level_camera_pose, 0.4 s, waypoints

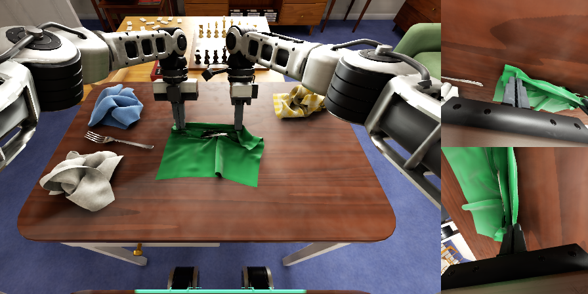R 50 423 380, 0 91 -42, 0 42 91, 2. L -116 433 393, 1 91 -43, 100 -1 0, 2. Base. Head 0 54. Camera 1259, 0 81 58, 100 0 0
R512606345500591458500542591002 L471608348501591457600499500002 B500500500 E500500

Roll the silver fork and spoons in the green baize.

R513606345501591458500542591004 L471609349501591458600500500004 E501501
